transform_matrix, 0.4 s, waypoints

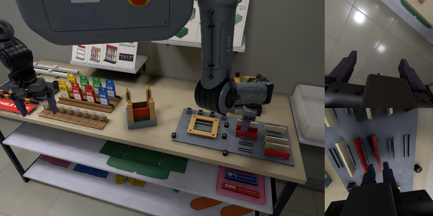R 169 -496 861, 0 1 -100, -92 40 0, 20. L 150 320 1050, 0 0 -100, 0 -100 0, 94. Base. Camera -544 -45 1555, 79 -9 -61, -12 -99 -1
right matrix: -0.399 -0.917 0.003 0.169 -0.917 0.399 0.007 -0.496 -0.008 0.000 -1.000 0.861; gripper: 0.020
left matrix: 1.000 0.000 0.000 0.150 0.000 -1.000 -0.001 0.320 0.000 0.001 -1.000 1.050; gripper: 0.094
base: 0.000 0.000 0.000

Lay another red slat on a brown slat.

right matrix: -0.405 -0.914 0.003 0.166 -0.914 0.405 0.002 -0.504 -0.003 -0.002 -1.000 0.859
left matrix: 1.000 0.000 0.000 0.150 0.000 -1.000 0.000 0.320 0.000 0.000 -1.000 1.050
